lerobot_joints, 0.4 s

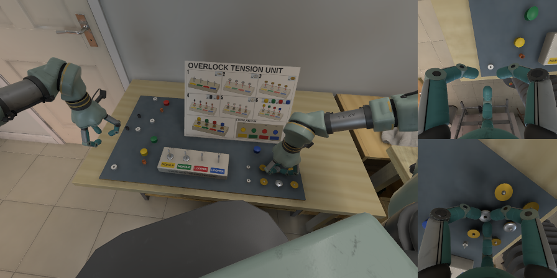R joints 82 68 -122 114 -129 66 60, 359 -384 18, 0 0 -100, -91 42 0, 20, tips 0 -21 133, 13 7 133, -16 9 133. L joints 86 25 -99 66 -118 94 -77, 612 184 140, 0 0 -100, 0 -100 0, 36, tips 0 26 133, 23 -13 133, -22 -13 133. Torso joints 394. Base. Head -18 51. Camera 98 -25 662, 59 -20 -79, -32 -95 0
{"right_j1.pos": 82.0, "right_j2.pos": 68.0, "right_j3.pos": -121.7, "right_j4.pos": 113.6, "right_j5.pos": -129.5, "right_j6.pos": 65.9, "right_j7.pos": 59.8, "right_grip.pos": 14, "right_thumb_x.pos": 0.0, "right_thumb_y.pos": -20.6, "right_thumb_z.pos": 132.5, "right_index_x.pos": 12.6, "right_index_y.pos": 7.4, "right_index_z.pos": 132.9, "right_middle_x.pos": -15.9, "right_middle_y.pos": 9.2, "right_middle_z.pos": 132.7, "left_j1.pos": 86.1, "left_j2.pos": 25.1, "left_j3.pos": -98.6, "left_j4.pos": 66.4, "left_j5.pos": -117.7, "left_j6.pos": 94.3, "left_j7.pos": -76.7, "left_grip.pos": 25, "left_thumb_x.pos": 0.0, "left_thumb_y.pos": 26.2, "left_thumb_z.pos": 132.7, "left_index_x.pos": 22.5, "left_index_y.pos": -12.7, "left_index_z.pos": 132.8, "left_middle_x.pos": -22.5, "left_middle_y.pos": -12.7, "left_middle_z.pos": 132.8, "t1.pos": 394.2, "forward.pos": 0.0, "left.pos": 0.0, "turn_left.pos": 0.0, "pan.pos": -18.4, "tilt.pos": 51.5}

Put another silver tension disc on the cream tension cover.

{"right_j1.pos": 82.0, "right_j2.pos": 68.0, "right_j3.pos": -121.7, "right_j4.pos": 113.6, "right_j5.pos": -129.5, "right_j6.pos": 65.9, "right_j7.pos": 59.8, "right_grip.pos": 3, "right_thumb_x.pos": 0.0, "right_thumb_y.pos": -15.5, "right_thumb_z.pos": 130.7, "right_index_x.pos": 9.3, "right_index_y.pos": 4.9, "right_index_z.pos": 129.5, "right_middle_x.pos": -8.9, "right_middle_y.pos": 5.2, "right_middle_z.pos": 129.6, "left_j1.pos": 86.1, "left_j2.pos": 25.0, "left_j3.pos": -98.6, "left_j4.pos": 66.4, "left_j5.pos": -117.7, "left_j6.pos": 94.3, "left_j7.pos": -76.7, "left_grip.pos": 25, "left_thumb_x.pos": 0.0, "left_thumb_y.pos": 26.6, "left_thumb_z.pos": 132.8, "left_index_x.pos": 22.6, "left_index_y.pos": -12.8, "left_index_z.pos": 133.2, "left_middle_x.pos": -22.6, "left_middle_y.pos": -12.8, "left_middle_z.pos": 133.2, "t1.pos": 394.2, "forward.pos": 0.0, "left.pos": 0.0, "turn_left.pos": 0.0, "pan.pos": -18.4, "tilt.pos": 51.5}
